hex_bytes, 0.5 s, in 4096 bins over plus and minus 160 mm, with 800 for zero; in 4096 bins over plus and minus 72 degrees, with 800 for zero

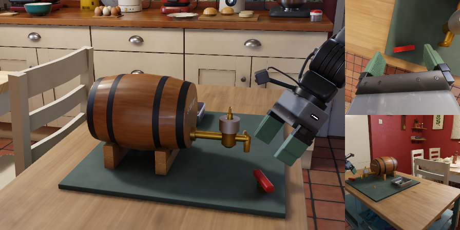R 193 329 692, -56 82 -12, -17 2 98, 92. Camera 438, 0 36 93, 100 1 0

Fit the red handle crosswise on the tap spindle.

73D7F791280480B7DE068
